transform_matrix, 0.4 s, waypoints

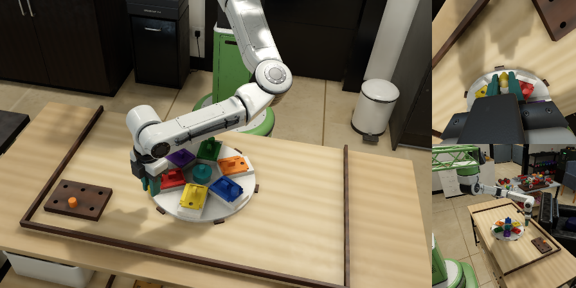R 794 -89 109, 0 0 -100, -50 -87 0, 20. Base. Camera 1524 223 986, -73 -14 -67, -21 98 3
matrix: 0.867 -0.498 0.004 0.794 -0.498 -0.867 -0.001 -0.089 0.004 -0.001 -1.000 0.109; gripper: 0.020
base: 0.000 0.000 0.000

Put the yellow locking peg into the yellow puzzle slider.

matrix: 0.867 -0.498 -0.001 0.776 -0.498 -0.867 0.002 0.008 -0.002 -0.001 -1.000 0.098; gripper: 0.000
